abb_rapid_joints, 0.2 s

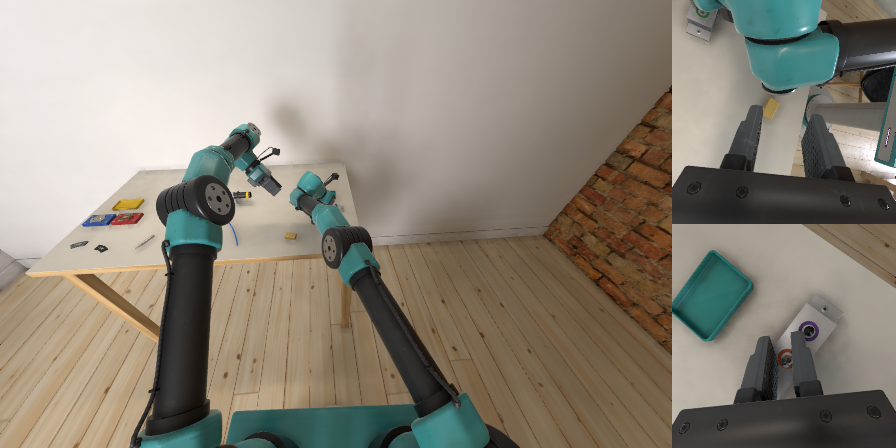R joints -21 87 28 -56 65 84, 904 4 48, 44 -38 -82, -66 -75 0, 17. L joints -1 58 39 20 94 -72, 775 203 209, -17 -64 -75, -93 -14 34, 40. Camera 53 -3 687, 74 -2 -68, -3 -100 0
T_ROB_R: MoveAbsJ [-21.4,87.1,28.4,-56.4,64.6,83.5], vmax, fine, tool0;
T_ROB_R: g_MoveTo 16.8;
T_ROB_L: MoveAbsJ [-1.1,57.6,38.9,20.2,93.6,-72.3], vmax, fine, tool0;
T_ROB_L: g_MoveTo 40.5;

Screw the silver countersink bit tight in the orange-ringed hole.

T_ROB_R: MoveAbsJ [-21.2,84.6,33.9,-57.6,61.5,84.4], vmax, fine, tool0;
T_ROB_L: MoveAbsJ [-1.1,57.6,38.8,20.2,93.6,-72.3], vmax, fine, tool0;
